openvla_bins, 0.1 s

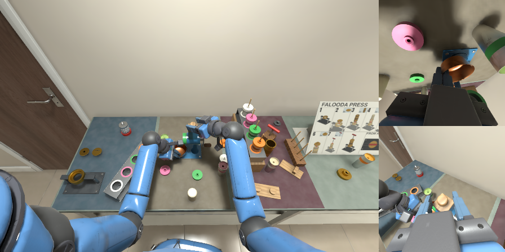R 20 -9 780, -59 -13 79, 71 -56 43, 52. L -63 153 886, 42 43 80, 11 -90 42, 6. Base. Camera 844, 0 -63 -77

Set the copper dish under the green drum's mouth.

132 125 119 128 128 128 140 130 126 132 130 128 128 0 128 128 128
